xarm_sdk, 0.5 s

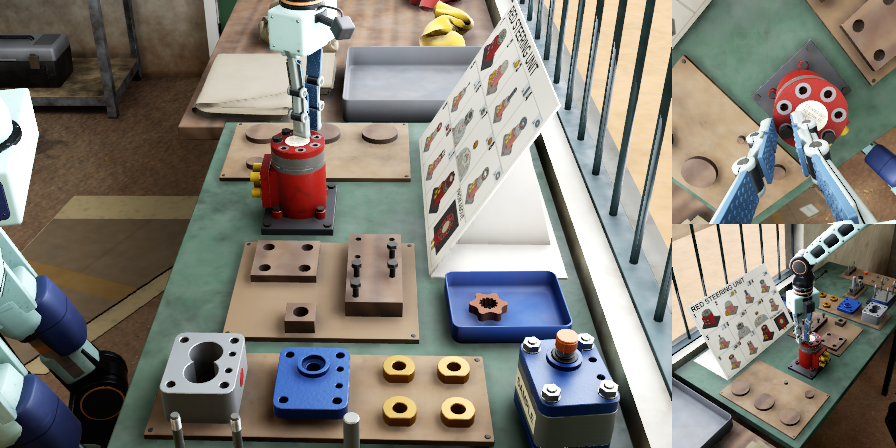R 505 74 968, -1 1 -100, -68 -74 0, 19. Base. Camera 314 -1095 1527, 16 83 -53, 98 -21 -2
arm.set_servo_cartesian([504.9, 73.9, 968.1, -180.0, 0.5, -42.5])
arm.set_gripper_position(118)
base.move(0.0, 0.0, 0.0)

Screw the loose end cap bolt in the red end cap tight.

arm.set_servo_cartesian([505.2, 80.7, 968.8, -179.7, 0.1, 25.3])
base.move(-0.2, 0.1, 0.0)
